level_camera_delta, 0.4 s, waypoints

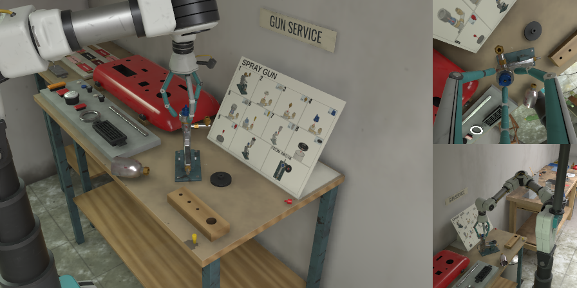R -92 655 1184, 0 100 0, -62 0 -78, 51, tips 0 -32 199, 28 16 200, -27 16 199. Base. Camera 814, 0 54 84, 100 0 0

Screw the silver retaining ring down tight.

R500500500500500500471t500515497i481489495m518489496 B500500500
